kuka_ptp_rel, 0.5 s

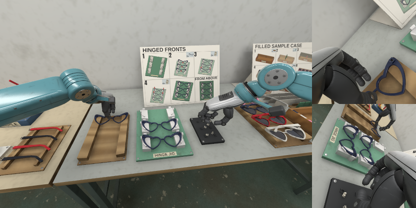R joints 117 76 -94 115 110 -60 -26, 494 -280 69, 1 0 -100, 49 87 0, 4, tips 18 33 106, 18 61 108, 6 44 75. L joints 108 29 -90 89 62 -68 55, 663 99 43, 0 0 -100, -98 19 0, 23, tips 15 -28 124, 21 -66 125, 4 -66 126. Torso joints 148. Base. Camera 228 -17 394, 79 -16 -60, -20 -98 0

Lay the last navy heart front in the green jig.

R: PTP_REL {A1 -4.30, A2 0.33, A3 -1.54, A4 0.58, A5 -2.61, A6 4.65, A7 -1.39}
R: GRIP(4.6)
L: PTP_REL {A1 -1.67, A2 0.14, A3 -0.51, A4 0.49, A5 -1.87, A6 1.01, A7 1.06}
L: GRIP(13.5)
L: SET_thumb({thumb_x 0.0, thumb_y -4.8, thumb_z -0.7})
L: SET_index({index_x 0.0, index_y 5.5, index_z 0.0})
L: SET_middle({middle_x 0.0, middle_y 6.1, middle_z -1.0})
